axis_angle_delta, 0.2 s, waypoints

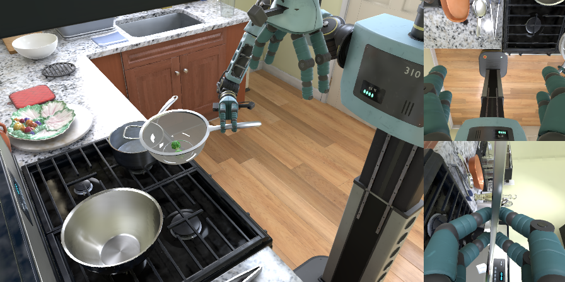R 329 -364 229, 58 81 -10, 8 6 99, 1, tips 19 -8 129, 19 9 131, -19 5 130, -19 -10 131. L 476 -15 603, 0 0 -100, 0 -100 0, 112, tips 19 66 131, 19 -66 131, -19 -66 131, -19 66 131. Camera 892 365 874, -45 -66 -61, -83 56 0

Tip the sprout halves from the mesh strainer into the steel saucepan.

right position: 1.9 -6.7 0.1; rotation: -0.81 0.20 -0.54 8.3; gripper: 0.0; thumb: 0.0 2.4 -1.4; index: 0.0 -4.0 -3.2; middle: 0.0 -3.4 -2.7; ring: 0.0 4.1 -3.3
left position: 0.0 0.0 0.0; rotation: -0.97 -0.19 0.16 0.1
